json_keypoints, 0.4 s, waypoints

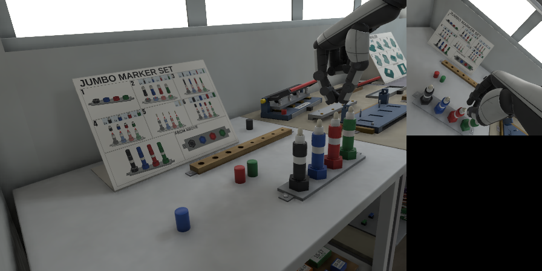R 489 37 1028, 0 0 -100, 97 23 0, 1, tips 22 55 177, 34 78 179, 9 77 178, -14 57 93, -30 56 85. Base. Camera 60 553 1167, 87 -37 -32, -42 -90 -10
{"arm": {"points": [488.9, 37.6, 1148.4, 478.6, 34.8, 1028.4, 499.3, 39.6, 1028.4], "thumb": [21.6, 54.7, 176.7], "index": [33.7, 77.7, 178.6], "middle": [8.7, 77.0, 178.4], "ring": [-13.8, 57.2, 93.4], "little": [-30.5, 55.6, 84.6]}, "base": [0.0, 0.0, 0.000]}

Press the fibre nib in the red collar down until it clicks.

{"arm": {"points": [487.3, 37.1, 1132.7, 477.8, 34.5, 1012.7, 497.3, 39.1, 1012.7], "thumb": [22.2, 67.7, 173.7], "index": [32.2, 68.7, 176.5], "middle": [8.7, 68.6, 175.7], "ring": [-13.8, 57.2, 90.9], "little": [-29.5, 55.6, 81.6]}, "base": [0.1, 0.1, 0.000]}
